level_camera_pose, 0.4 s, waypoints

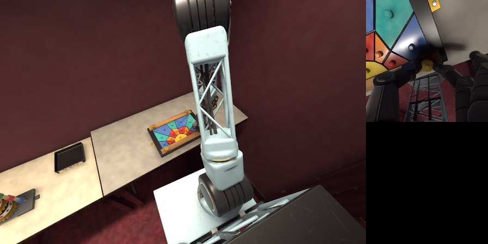R 135 791 555, 0 100 0, 100 0 7, 21, tips 0 -23 175, 30 95 176, 0 22 177, -30 99 175. Base. Head -24 52. Camera 1705, 0 79 62, 100 0 0
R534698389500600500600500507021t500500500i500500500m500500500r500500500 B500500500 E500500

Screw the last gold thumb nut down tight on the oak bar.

R534697389499600500570501429006t500523490m500466483
